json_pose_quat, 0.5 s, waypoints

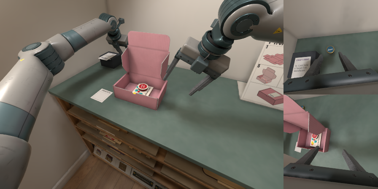R 537 -43 155, 32 27 -91, -20 -92 -34, 102. L 908 291 97, 55 -12 -83, -21 -98 0, 68. Base. Head 12 40. Camera 139 18 424, 74 16 -65, 21 -98 0
{"right": {"position": [0.537, -0.043, 0.155], "rotation": [0.159, -0.969, 0.126, -0.144], "gripper": 0.102}, "left": {"position": [0.908, 0.291, 0.097], "rotation": [0.031, 0.950, -0.100, 0.292], "gripper": 0.068}, "base": [0.000, 0.000, 0.000], "head": [0.211, 0.700]}

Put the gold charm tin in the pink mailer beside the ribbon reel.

{"left": {"position": [0.967, 0.279, 0.018], "rotation": [0.030, 0.947, -0.098, 0.305]}}
